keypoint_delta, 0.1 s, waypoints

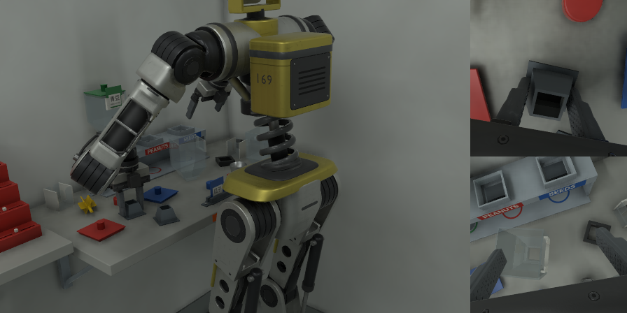R -115 388 1604, -39 82 42, 73 0 68, 110. L -314 592 1314, 0 100 0, 78 0 63, 44. Base. Camera 610, -1 32 95, 100 4 0

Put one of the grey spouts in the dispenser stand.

R499499499527499521469505467 L501496499494500499502500505 B500500500
